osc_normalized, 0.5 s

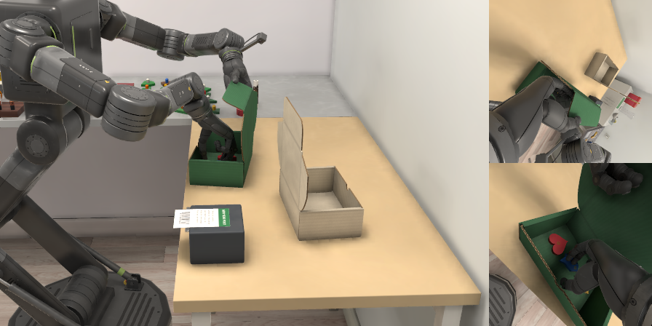R 423 -11 834, -14 -6 -99, 89 42 -15, 39, tips 15 21 125, 24 74 126, 6 74 126, -10 40 66, -21 39 60. L 484 67 1005, 1 -100 0, -39 0 92, 43, tips 15 -18 124, 24 -74 125, 6 -77 125, -10 -40 67, -22 -39 60. Base. Camera 669 -1444 1455, -10 91 -40, 99 11 1

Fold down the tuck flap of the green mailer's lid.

[0.000, -0.002, 0.002, 0.000, 0.000, 0.000, 0.17, 0.000, 0.000, 0.000, -0.005, -0.007, 0.001, -0.002, -0.016, -0.002, 0.000, 0.000, 0.000, 0.000, 0.000, 0.000, -0.019, 0.001, -0.185, 0.005, -0.032, -0.005, 0.04, 0.000, 0.000, 0.000, 0.002, -0.015, 0.000, 0.000, 0.000, 0.000, 0.000, 0.000, 0.000, 0.000, 0.000, 0.000, 0.000, 0.000, 0.000]
